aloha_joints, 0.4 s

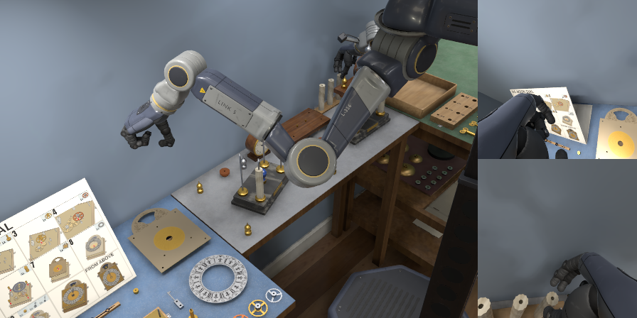R joints 80 55 -112 82 18 -41 86, 502 -392 945, 17 19 -97, 74 -67 0, 29, tips 15 25 125, 23 69 125, 6 69 125, -10 40 66, -21 39 59. L joints 73 64 -53 80 42 -81 17, 512 545 1211, 0 0 -100, -87 -49 0, 25, tips 16 -19 107, 16 -74 108, 6 -43 74, -10 -40 66, -21 -39 60. Torso joints 794. Base. Camera -210 1108 1889, 49 -60 -63, -80 -59 -7
[1.269, 1.114, -0.920, 1.390, 0.740, -1.421, 0.290, 0.26, 0.016, -0.019, 0.107, 0.016, -0.074, 0.108, 0.006, -0.043, 0.074, -0.010, -0.040, 0.066, -0.021, -0.039, 0.060, 1.403, 0.954, -1.954, 1.425, 0.307, -0.711, 1.497, 0.30, 0.015, 0.025, 0.125, 0.023, 0.069, 0.125, 0.006, 0.069, 0.125, -0.010, 0.040, 0.066, -0.021, 0.039, 0.059, 0.794, 0.000, 0.000, 0.000]

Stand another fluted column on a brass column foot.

[1.270, 1.114, -0.920, 1.390, 0.740, -1.421, 0.290, 0.26, 0.016, -0.018, 0.107, 0.016, -0.074, 0.108, 0.006, -0.043, 0.074, -0.010, -0.041, 0.066, -0.021, -0.039, 0.060, 1.393, 0.907, -1.955, 1.362, 0.265, -0.671, 1.501, 0.30, 0.015, 0.025, 0.125, 0.023, 0.069, 0.125, 0.007, 0.069, 0.125, -0.010, 0.040, 0.066, -0.021, 0.039, 0.059, 0.794, 0.000, 0.000, 0.000]
